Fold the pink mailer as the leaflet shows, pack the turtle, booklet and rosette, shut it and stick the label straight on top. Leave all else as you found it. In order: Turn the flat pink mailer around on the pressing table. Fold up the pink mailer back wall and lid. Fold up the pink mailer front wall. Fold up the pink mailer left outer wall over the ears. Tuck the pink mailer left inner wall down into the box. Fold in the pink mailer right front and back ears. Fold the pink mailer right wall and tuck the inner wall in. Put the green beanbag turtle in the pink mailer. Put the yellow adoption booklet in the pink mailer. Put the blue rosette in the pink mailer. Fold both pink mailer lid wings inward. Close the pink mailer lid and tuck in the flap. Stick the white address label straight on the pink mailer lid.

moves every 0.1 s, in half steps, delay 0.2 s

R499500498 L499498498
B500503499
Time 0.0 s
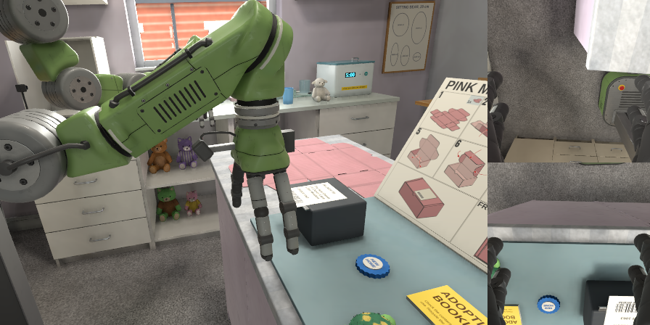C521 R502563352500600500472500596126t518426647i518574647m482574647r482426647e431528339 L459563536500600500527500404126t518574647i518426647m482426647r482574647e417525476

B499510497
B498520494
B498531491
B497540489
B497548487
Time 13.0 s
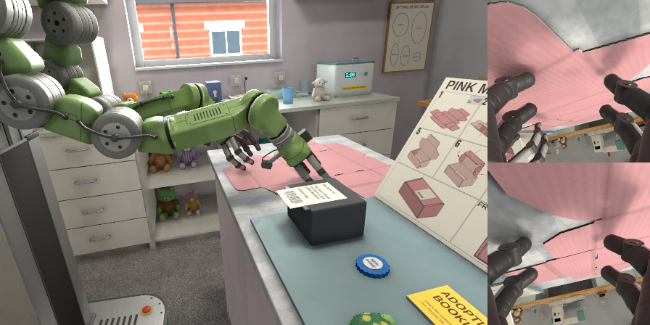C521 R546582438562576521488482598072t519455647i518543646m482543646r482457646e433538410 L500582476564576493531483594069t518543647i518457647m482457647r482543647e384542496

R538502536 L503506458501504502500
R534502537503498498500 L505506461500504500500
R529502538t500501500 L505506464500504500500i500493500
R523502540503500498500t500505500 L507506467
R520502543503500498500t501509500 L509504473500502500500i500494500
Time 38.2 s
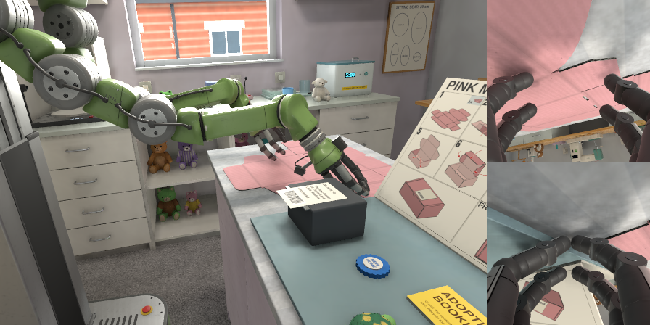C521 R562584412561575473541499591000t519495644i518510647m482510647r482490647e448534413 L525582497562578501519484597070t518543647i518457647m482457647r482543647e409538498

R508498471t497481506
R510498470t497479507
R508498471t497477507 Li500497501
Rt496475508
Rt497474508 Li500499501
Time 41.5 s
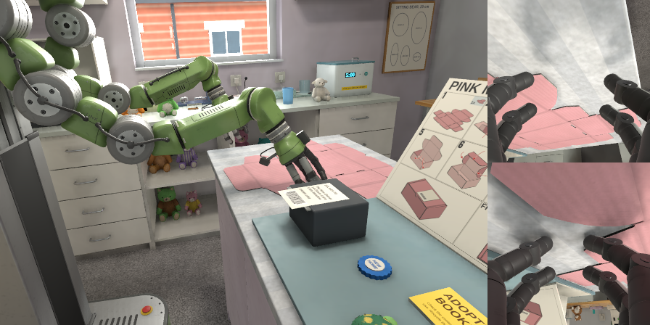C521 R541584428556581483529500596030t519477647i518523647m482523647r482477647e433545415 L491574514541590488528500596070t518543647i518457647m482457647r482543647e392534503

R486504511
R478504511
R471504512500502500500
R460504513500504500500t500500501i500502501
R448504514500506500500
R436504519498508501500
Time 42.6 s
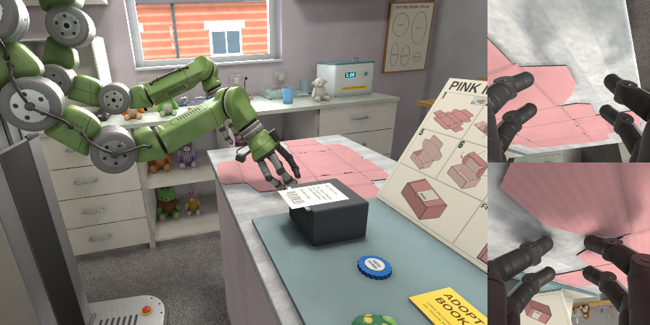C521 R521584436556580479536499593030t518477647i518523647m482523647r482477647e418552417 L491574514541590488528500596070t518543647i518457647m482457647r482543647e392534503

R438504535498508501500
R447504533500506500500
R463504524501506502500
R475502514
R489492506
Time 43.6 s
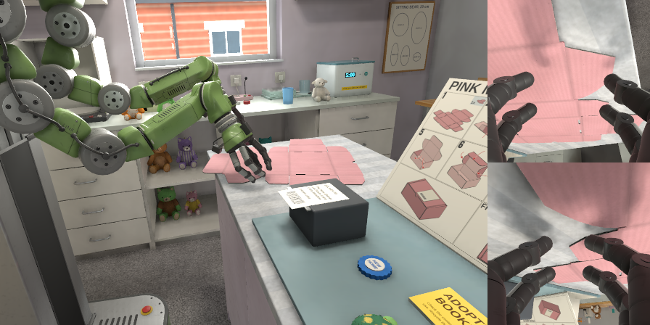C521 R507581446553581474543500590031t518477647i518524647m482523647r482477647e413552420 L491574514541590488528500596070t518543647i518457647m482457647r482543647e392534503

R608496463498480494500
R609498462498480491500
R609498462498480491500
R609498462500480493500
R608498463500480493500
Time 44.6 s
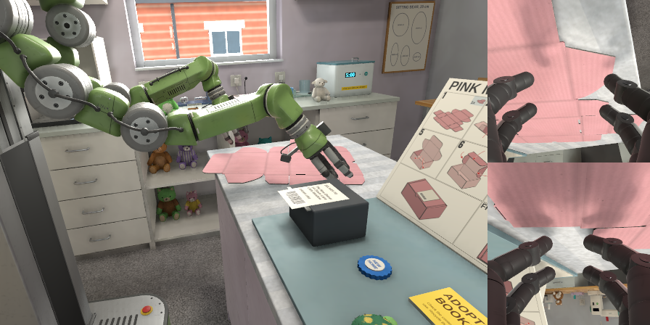C521 R561579428566575490514500599030t518477647i518523647m482523647r482477647e446535415 L491574514541590488528500596070t518543647i518457647m482457647r482543647e392534503

hold
hold
hold
hold
R499510488
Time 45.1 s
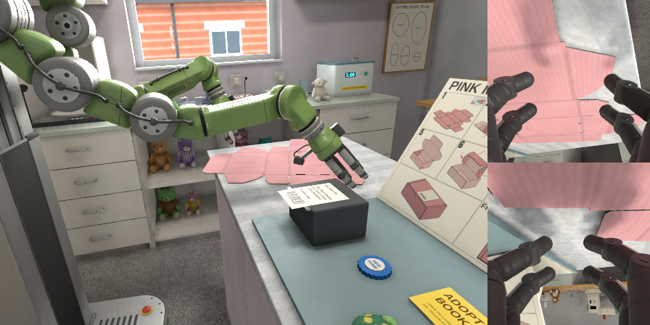C521 R565579427566574491513500599030t518477647i518523647m482523647r482477647e448533415 L491573514541590488528500596070t518543647i518457647m482457647r482543647e392534503

R496520478
R493526478
R493522485
R491514492
R486506498
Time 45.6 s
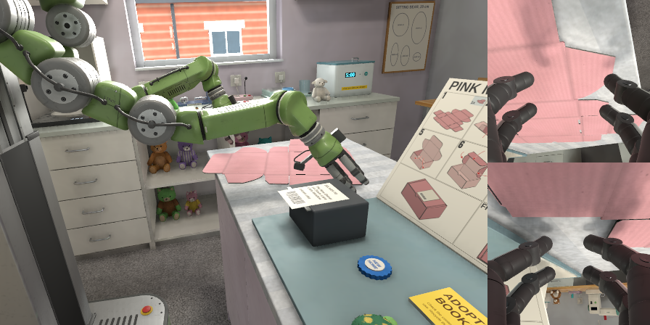C521 R564583423566574491513500599030t518477647i518523647m482523647r482477647e447535413 L491574514541590488528500596070t518543647i518457647m482457647r482543647e392534503

R481504502
R480504503
R473504498t500501500
R464504495500502503500i500501500
R446504488499506506500
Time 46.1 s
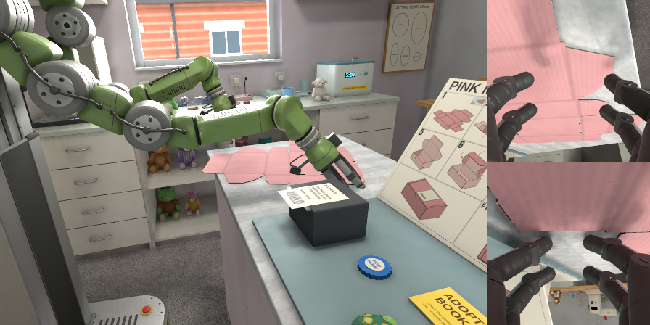C521 R561584423567574491513500599030t518477647i518522647m482523647r482477647e443538413 L491573514541590488528500596070t518543647i518457647m482457647r482543647e392534503

R431504485500508507500
R415504484500508507500
R403504486500510507500
R397504488499512508500t500499500
R397504493500512510500e433536491
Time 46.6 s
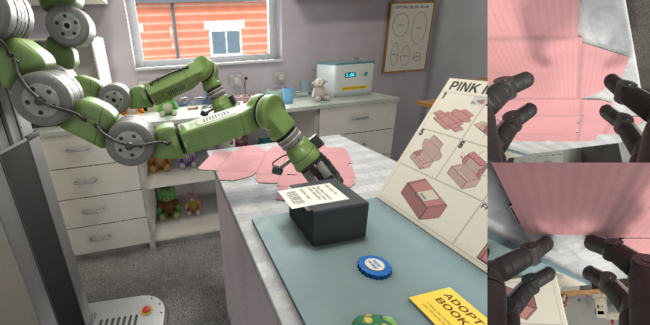C521 R546584420563577488519499598030t518478647i518523647m482523647r482477647e429548411 L491574514541590488528500596070t518543647i518457647m482457647r482543647e392534503

R397504500502510509500e434532493
R398504505502510509500e436526491
R397504510500512510500e437518493
R398504515500512510500e441516495
R399504522502512509500
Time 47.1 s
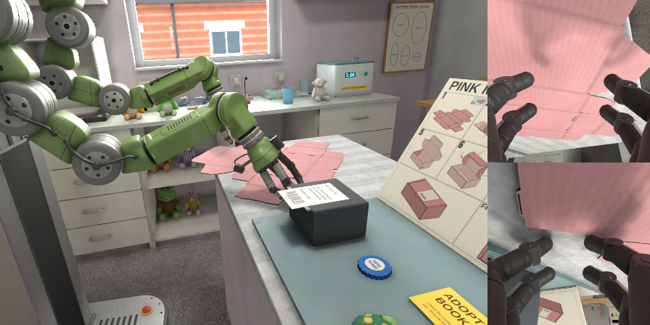C521 R520584420557580484528499596030t518477647i518523646m482523647r482477647e411555409 L491573514541590488528500596070t518543647i518457647m482457647r482543647e392534503

R401504525503512510500
R403506531503510510500
R404506536502510509500
R406504542502512509500t501500500
R408504545503512510500
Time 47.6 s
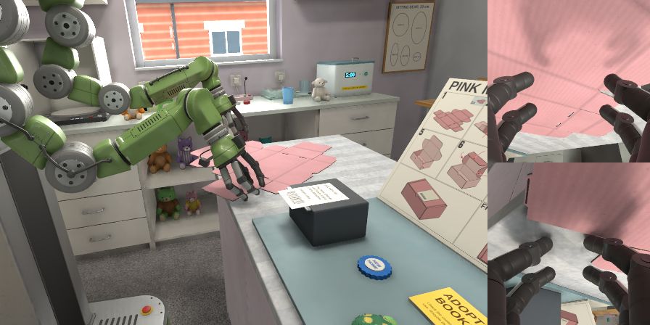C521 R495585427550584481537499593030t518477647i518523646m482523647r482477647e398557407 L491574514541590488528500596070t518543647i518457647m482457647r482543647e392534503

R418504545503510508500
R433504541503508508500
R451504532502506506500
R467502520501504504500
R485492504
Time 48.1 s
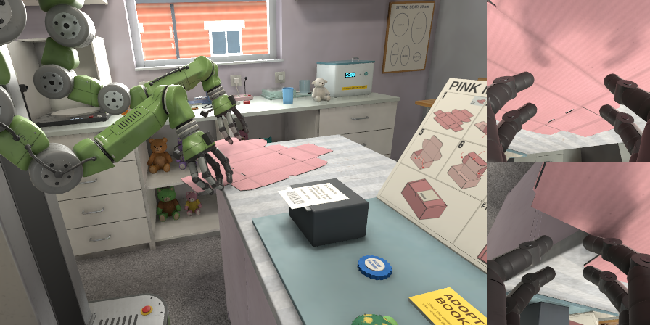C521 R476585438543588479545499589030t519477647i518522646m482523647r482477647e392556406 L491574514541590488528500596070t518543647i518457647m482457647r482543647e392534503

R497482490i500501501
R505468474
R508456464
R508454458i500499500
R508460464i500499499
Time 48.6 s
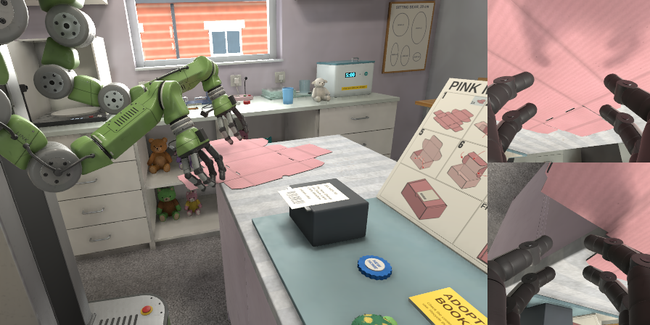C521 R474581436542588478546500589031t519477647i518524647m482523647r482477647e392555405 L491574514541590488528500596070t518543647i518457647m482457647r482543647e392534503

R503476478
R501488492
hold
hold
hold
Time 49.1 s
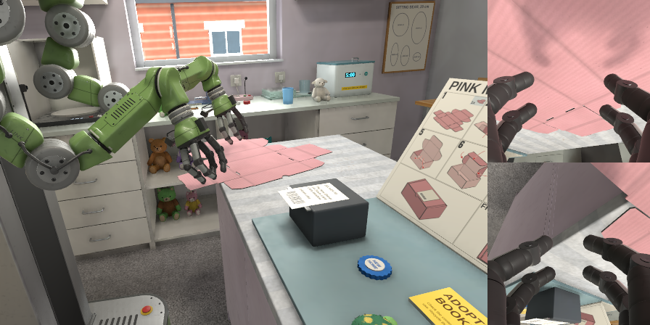C521 R475574430542588478546500589030t519477647i518523646m482523647r482477647e392554405 L491574514541590488528500596070t518543647i518457647m482457647r482543647e392534503

R503496498500492500500t499495500i500506500m500506500r500495500 Lt500506500i500494500m500494500r500506500
R509492496500484500500t499489500i500512500m500511500r500489500 L496498495t500511500i500489500m500489500r500511500
R518488494499474498500t500484500i500516500m500516500r500484500 L489500483500494503500t500516500i500484500m500484500r500516500
R525486493500464497500t500482500i500518500m500518500r500482500 L479500466499488508500t500516500i500482500m500482500r500518500
R528482494500460497500t500485500i500516500m500516500r500484500 L468502441498478514500t500519499i500481499m500481499r500519499
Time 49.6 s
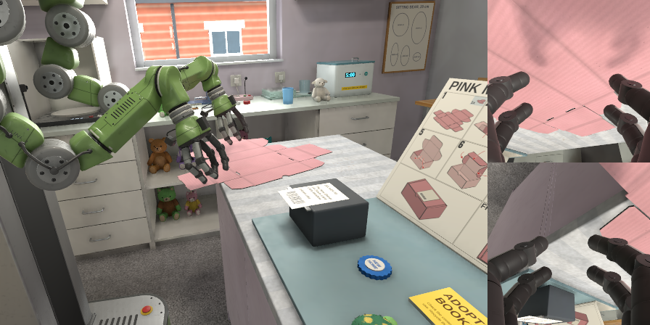C521 R477573430544588482537500593049t518467647i518532646m482532647r482468647e392554405 L490574513541591489527500596090t518553647i518448647m482448647r482552647e392534503

R528480491500458497500e504500499 L457502424498472517500t500513500i500484499m500484499r500516499e481502479
R528482491500458497500e503498498 L453504415499468518500t500508500e483510481
R528484491500460497500 L452504414497468520500t500505500r500504500e489508483
R530482493500460497500e510498500 L453504412497468520500e497504482
R528482494499460498500 L453506415496468521500t500501499e501498484
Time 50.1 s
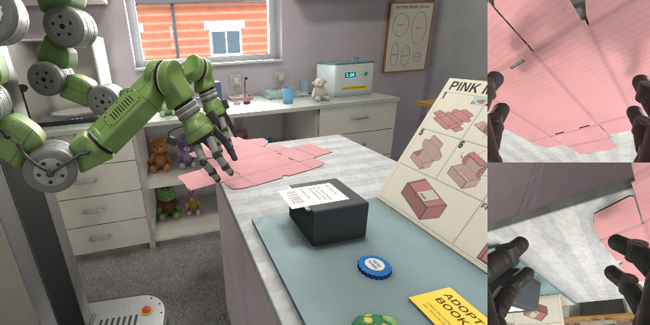C521 R485569428549587500501499600080t518452647i518548646m482547647r482453647e394554404 L480575495529595496503503600126t518573647i518426646m482426646r482574646e387534498

R528482494499460498500 L453504415496466521500e505496484
R525484493500464497500 L452506414496466521500t500499500e507492482
R516490495500476497500 L452504414497468520500e509492483
R506492498499488498500 L452504414497468520500e513492480
R500498500 L454506417496468518500e515492481
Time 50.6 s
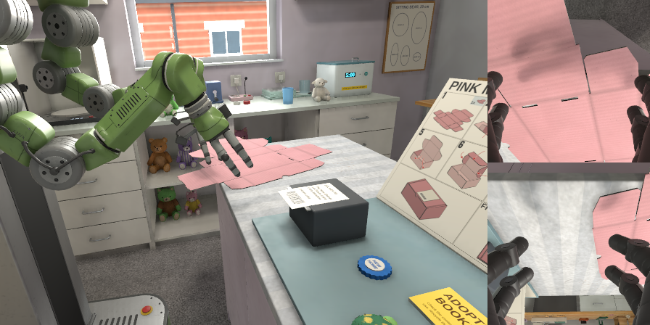C521 R492565427548587514472500596080t518452647i518548646m482548647r482452647e399553404 L468576476515599500475503597126t518574646i518426646m482426646r482574647e387534495

R498498501500498500500e500500500 L457510424496472518500e515492481
L469520446495480514500e512500486
L481530469497488510500
L490528487
L496518495
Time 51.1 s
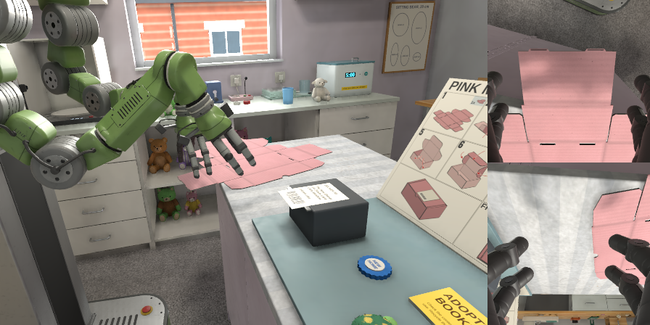C521 R492565427547587516468500595080t518452647i518548646m482548647r482452647e400553404 L458580458501600501453500588126t518574647i518426646m482426646r482574647e389533490

L497510500
R497498500
hold
hold
L498510501
L496520501
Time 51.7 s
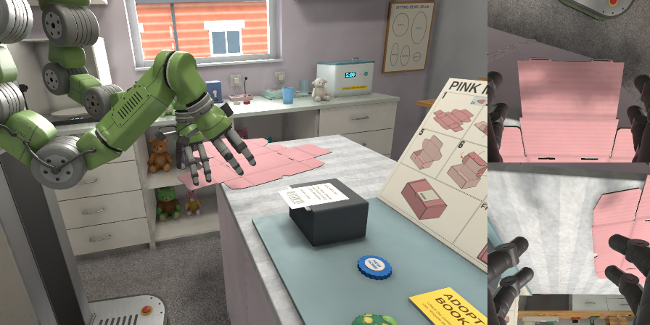C521 R492565427547587516468500595080t518452647i518548646m482548647r482452647e400553404 L458583457500600500452500588126t518574647i518426646m482426646r482574647e389534490

L496528501
L497528500
L498522501
L497512500
hold
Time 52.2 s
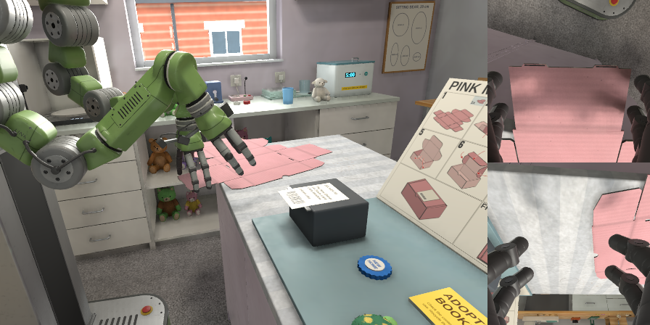C521 R492565427547587516468500595080t518452647i518548646m482548647r482452647e400553404 L457589457500600500452499588126t518574647i518426646m482426646r482574647e389536490

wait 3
Lt500497500i500504500m500504500r500497500
Lt500495500i500506500m500506500r500495500
Lt500495500i500506500m500506500r500495500
Lt500496500i500505500m500505500r500495500
Lt500497500i500505500m500500501r500501500
Lt500500501i500504501m500504501r500497501
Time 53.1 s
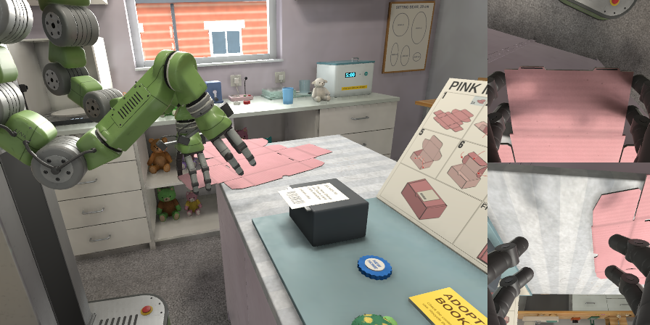C521 R492565427547587516468500595080t518452647i518548646m482548647r482452647e400553404 L457590457500600500452500588122t518569647i518431646m482431646r482570647e388537490

Lt500496502i500509503m500511503r500490503
Lt500492503i500515504m500516503r500483504
Lt500490502i500515503m500516503r500482504
Lm500515503
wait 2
L498498504500504500500
L496498511500510500500
L493496523500520500500
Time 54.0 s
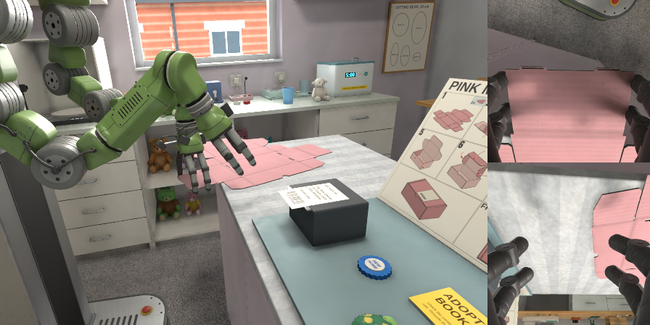C521 R492565427547587516468500595080t518452647i518548646m482548647r482452647e400553404 L457590457500600500453500588118t518568647i518434647m482433647r482569647e388537490

L490494533500528500500
L487492545500536500500
L486492554500540500500
L486492561500542500500
L486492564500542500500
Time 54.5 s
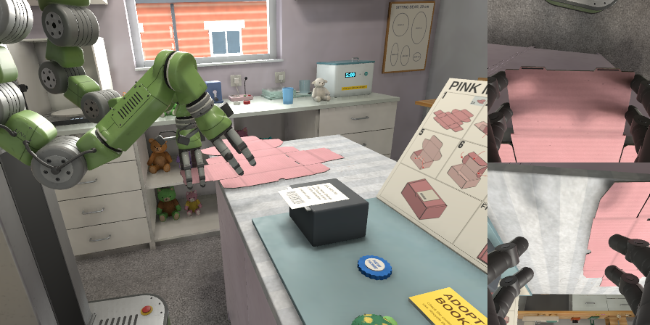C521 R492565427547587516468500595080t518452647i518548646m482548647r482452647e400553404 L455589467500600500477500597118t518568647i518434647m482433647r482569647e384538494

L489492568502542499500
L492492572502544499500
L493492573502544499500
L494494575500542500500
L494496578501542502500
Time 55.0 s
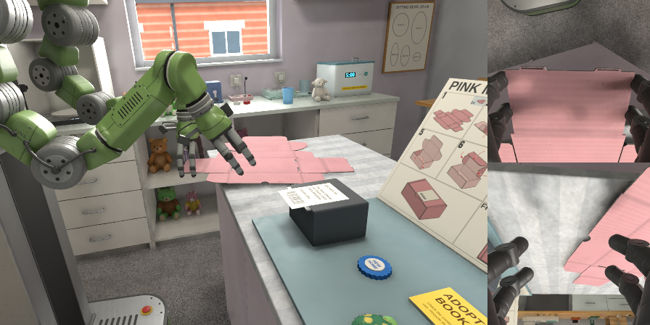C521 R492565427547587516468500595080t518452647i518548646m482548647r482452647e400553404 L453587484500600499515500599118t518568647i518434647m482433647r482569647e379540497

L494498578503544500500e499518506
L493500573502544499500
L493500573502542499500
L496496571502542499500
L499498568502544499500
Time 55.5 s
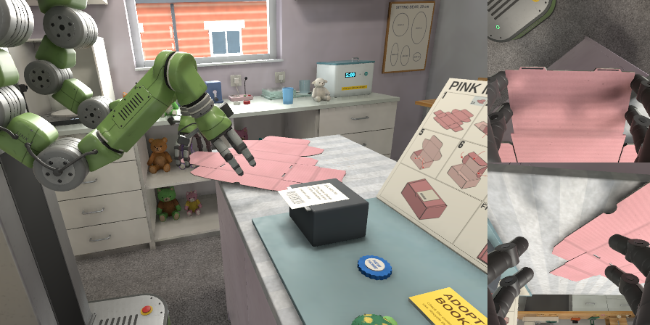C521 R492565427547587516468500595080t518452647i518548646m482548647r482452647e400554404 L452587504500600499551501586118t518568647i518434647m482433647r482569647e378544499

L505498566502544499500
L511498567503542500500e527502512
L520498565503542500500
L527500565502542499500
L533498563500544500500e545498523
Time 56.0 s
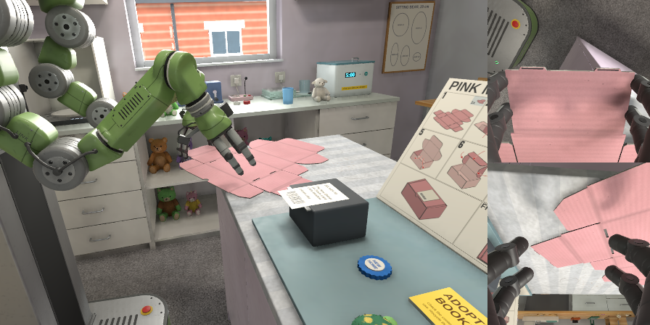C521 R492565427547587516468500595080t518452647i518548646m482548647r482452647e400553404 L455586521500600500579500561118t518568647i518434647m482433647r482569647e384545502

L533498560502542499500e547492525
L534498552502538499500
L532498541502532499500
L525500529502524499500
L513504517502516499500
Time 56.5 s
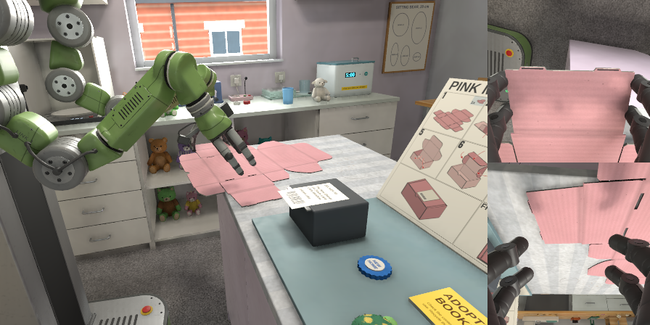C521 R492565427547587516468500595080t518452647i518548646m482548647r482452647e400553404 L464587535500600499595501530118t518568647i518434647m482433647r482569647e395545508

L505504506
hold
L499498498
hold
L499500498
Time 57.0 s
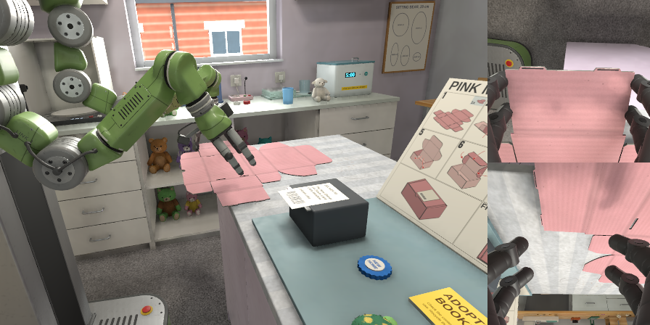C521 R492565427547587516468500595080t518452647i518548646m482548647r482452647e400553404 L466587538500600500597500524118t518568647i518434647m482433647r482569647e397545509

L499508498
L499514498
L497512500
hold
hold
hold
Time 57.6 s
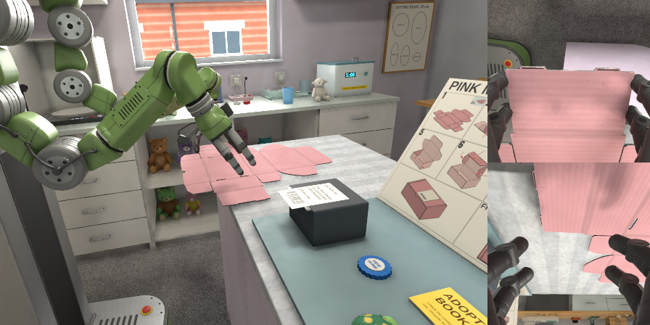C521 R492565427547587516468500595080t518452647i518548646m482548647r482452647e400553404 L466590538500600500597500524118t518568647i518434647m482433647r482569647e397546509

Lt500496502i500507502m500508502r500491503
Lt500501500i500500501m500500501r500500501
Li500499500m500499500r500501500
Lt500501500i500499500m500499500r500501500
Lt500502500i500498500m500498500r500502500
Lt500503500i500497500m500497500r500502500
Lt500504500i500495500m500496500r500502500
Li500496500m500497500
Li500497500
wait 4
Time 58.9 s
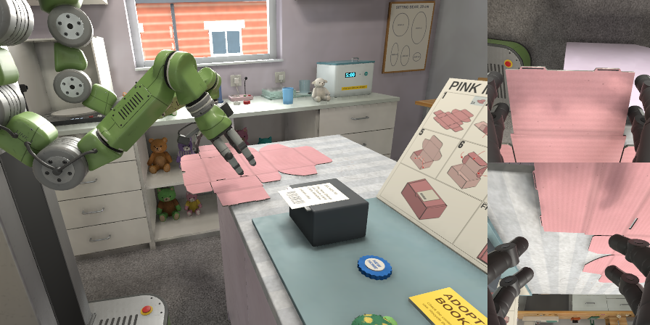C521 R492565427547587516468500595080t518452647i518548646m482548647r482452647e400553404 L466590538500600500597500524126t518574647i518426647m482426647r482574646e397546509

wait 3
R499494498 L499494498
R499480498e500482500 L499480498e501482502
R499464498e500466500 L499464498e501466502
R497454500e500456500 L498454501e501456502
R497458500e500458500 L497458500e501458502
R497466500e500464500 L499466498e501464502
L499484498
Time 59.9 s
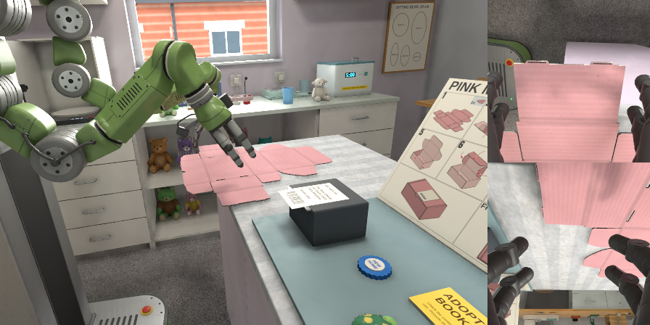C521 R492558427547587516468500595080t518452647i518548646m482548647r482452647e400545404 L466583538500600500597500524126t518574647i518426647m482426647r482574646e397538509

hold
hold
hold
hold
R488504511500502497500 L507494502497490502500t500496500i500504500m500503500r500496500
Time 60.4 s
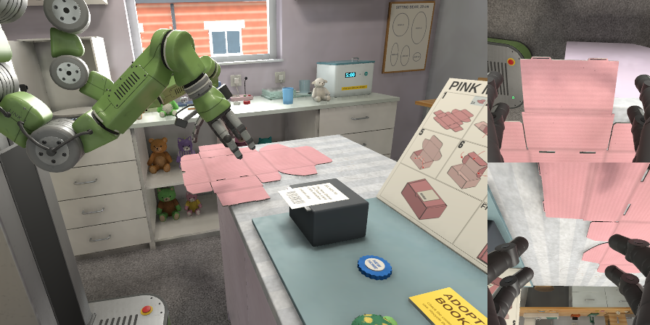C521 R492555427547587516468500595080t518452647i518548646m482548647r482452647e400543404 L466580538500600500597500524126t518574647i518426647m482426647r482574646e397536509

R478514527502502496500 L519492505493478508500t500491500i500509500m500509500r500491500
R459528552504502492500 L537488512488458514500t500489500i500511500m500512500r500488500
R445538570503504488500 L551486517483444521500t500490500i500511500m500511500r500489500
R435546580505506486500 L559482521481434525500t500492500i500511500m500511500r500489500
R433548584506504485500 L559482521481430525500t500494500i500511500m500511500r500489500
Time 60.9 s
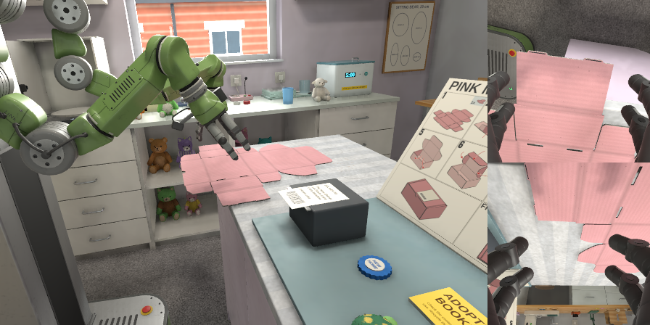C521 R487559435551584516470500595080t518452647i518548646m482548647r482452647e391546403 L472578539493600493590509543112t518564647i518436647m482437647r482563647e409528515

R433548584506504485500 L556482518479428521500t500495500i500511500m500511500r500488500
R432548582506504485500 L554484514475430517500t500494499i500511500m500511500r500488500
R433546577505504486500 L550486510469432509500t500493499i500509500m500504500r500495500
R435546570505504486500 L544490504466432501500t500492500i500504500m500504500r500495500
R438542557504502489500 L540494502462432496500t500492500i500503500m500504500
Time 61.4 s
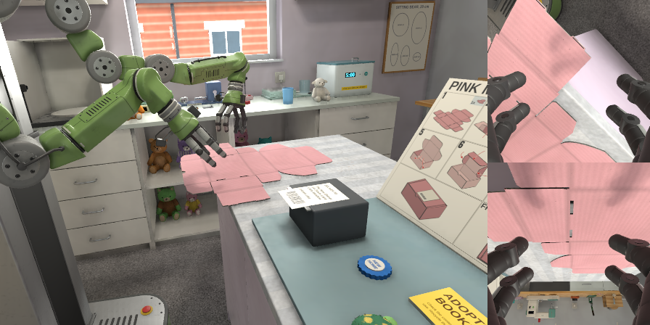C521 R471571456562576516475500597080t518452647i518548646m482548647r482452647e380549394 L486574543485593466546537581085t518554647i518452647m482452647r482547647e428509529

R443538544504500492500e502500489 L538494501461432492500t500500501i500505500m500506500r500494500e484516535
R453534528e503502488 L539494498461432492500t500489499i500523497m500523497r500477497e471536525
R463534518503498498500e503504490 L536496495461432492500t500499500i500501500m500501500r500499500
R479534509 L538496494460432493500t500497499r500505500
R490534503 L538496494460432493500
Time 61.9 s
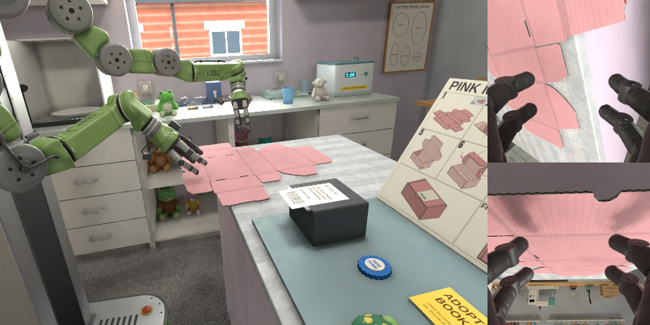C521 R458581469568571517476500597080t518452647i518548646m482548647r482452647e381550390 L498572543517576437497564577060t518543647i518467646m482466646r482533646e425512537

R497530500500500500500 L538500494462436494500
R498528497 L536506495467444493500
R499514498 L534516495478460494500
L530528493489476496500
L524530492495490496500
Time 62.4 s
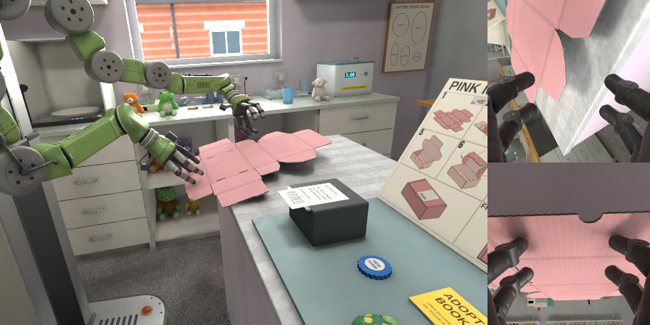C521 R456589470569571517476500597080t518452647i518548646m482548647r482452647e381550389 L510572542555553436467585542069t518543646i518458647m482458647r482543646e416521534

L517524492499496498500
L508512497
hold
hold
hold
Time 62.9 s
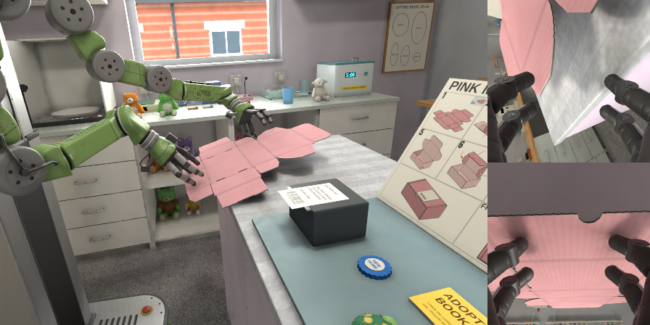C521 R456589470569571517476500597080t518452647i518548646m482548647r482452647e381550389 L515578541560550438465587536070t518543646i518458647m482457647r482543646e418523534

hold
hold
hold
R500500497
Ri500501501
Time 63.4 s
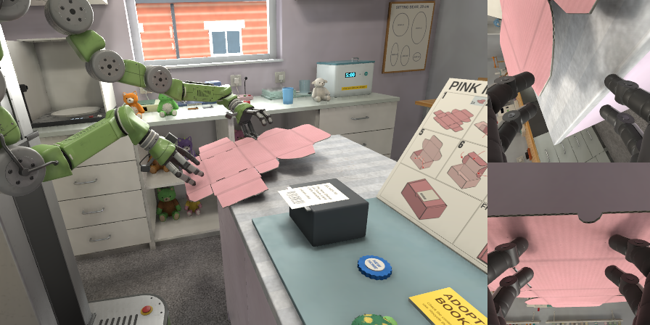C521 R456589470569571517476500597080t518452647i518548646m482548647r482452647e381550389 L514578541561550438465586536070t518543646i518458647m482457647r482543646e418523534

hold
Ri500500501
hold
L501498492500502500500
R499498498 L504498482500504500500
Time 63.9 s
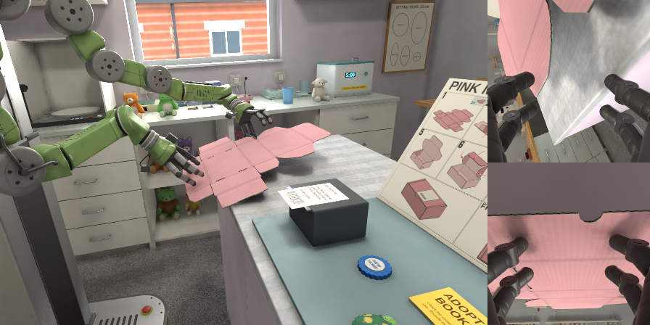C521 R456589470569571517476500597081t518452647i518549647m482548647r482452647e380550389 L514578541561550438465586536070t518543646i518458647m482457647r482543646e418523534

R499496498 L507498467500508500500
R499494498i500500499 L511498449500512500500
L513496435500514500500
Ri500499499 L517496429500516500500
L517496429500516497500
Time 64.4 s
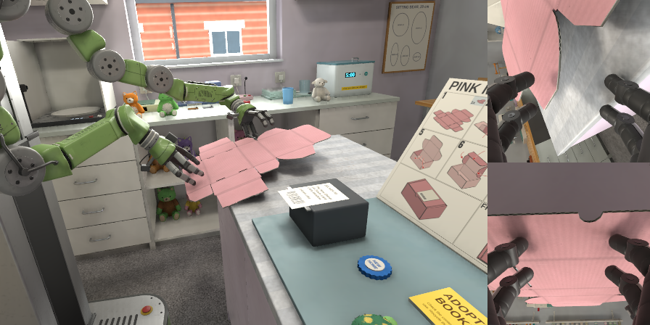C521 R456588470569571517476500597080t518452647i518548647m482548647r482452647e380550389 L516578533556550434467586538070t518543646i518458647m482457647r482543646e421523531

L515496431500518497500
R499498498 L508496441504518495500
R499496498 L503490458507518487500
R499490496 L497488472511518479500
R499480496500500497500 L489484483515520473500
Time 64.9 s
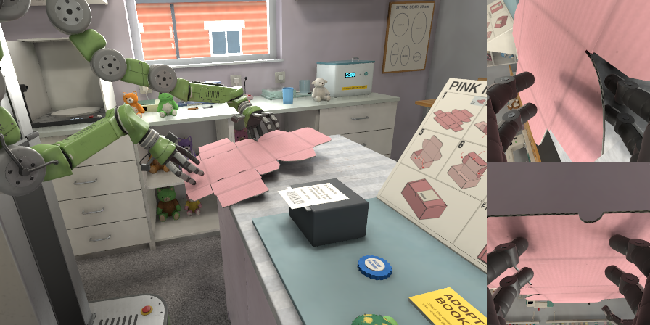C521 R456588470569571517476500597080t518452647i518548646m482548647r482452647e381550389 L520577517547550428476586544070t518543646i518458647m482457647r482543646e425522527

R506470495501500494500i500499501 L488486491516518475500
R514466495502500493500 L491488494511512482500
R532472493501500492500 L495492496507506490500
R558480494502500489500
R576490495503500488500
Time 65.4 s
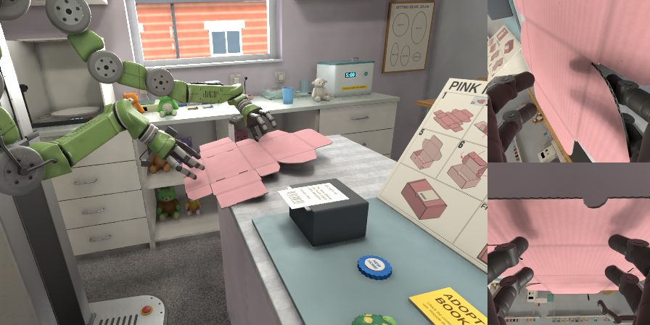C521 R458582469571568518476500597080t518452647i518548647m482548647r482452647e380550390 L518574513547549426499583555070t518543646i518458647m482457647r482543646e422525525

R583496497505500486500i500501500
R576502497504500489500
R560506502503500490500
R541512504
R524516502
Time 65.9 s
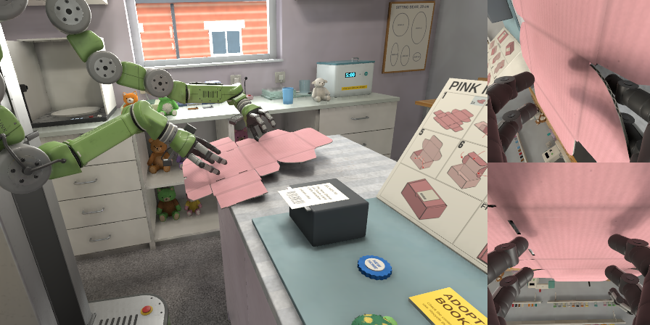C521 R478581468577561519476500597080t518452647i518548647m482548647r482452647e382551396 L518575514547549427500583556070t518543646i518458647m482457647r482543646e422525525

R513518500502500499500
R504520499
R502522499
R500522497
R500520497t501501500 Lr500499501
